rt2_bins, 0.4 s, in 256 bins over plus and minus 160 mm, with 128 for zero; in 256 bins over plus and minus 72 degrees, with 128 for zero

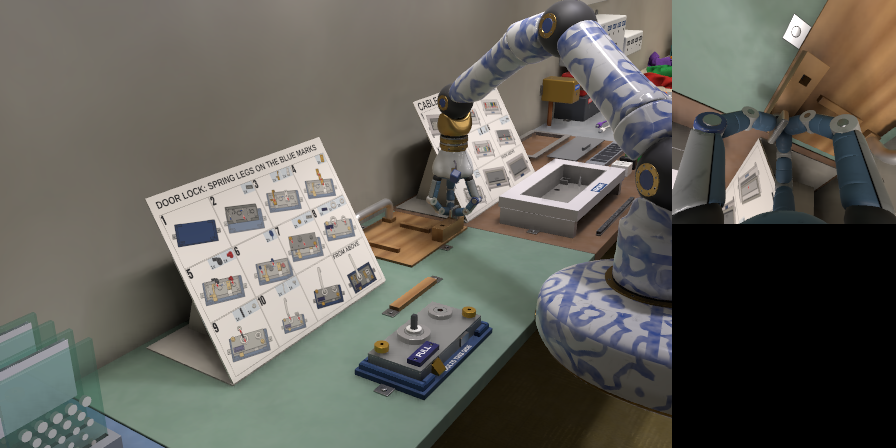R 495 -363 865, 0 0 -100, 99 -17 0, 7, tips 0 -18 133, 7 4 133, -7 4 133. Base. Camera 68 1091 1426, 41 -84 -36, -90 -43 -2

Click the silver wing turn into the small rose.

0 127 127 128 128 128 128 255 128 131 127 125 126 126 131 127 126 128 128 128
